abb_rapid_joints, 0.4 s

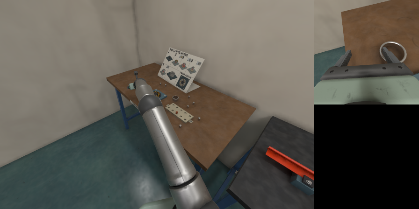R joints -18 61 -20 52 -119 -19 -49, 904 174 61, 80 24 -55, 28 -96 0, 96. Torso joints 429. Base. Head -10 40. Camera 16 136 591, 75 -13 -64, -18 -98 0
MoveAbsJ [-18.4,60.7,-20.0,52.0,-119.0,-18.7,-49.0], vmax, fine, tool0;
g_MoveTo 95.8;
Set_torso [429.4];
Set_base [0.0,0.0,0.0];
Set_head [-10.1,40.1];

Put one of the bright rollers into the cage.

MoveAbsJ [-3.7,50.6,1.9,68.9,-111.5,-14.9,-78.7], vmax, fine, tool0;
g_MoveTo 30.0;
Set_torso [430.3];
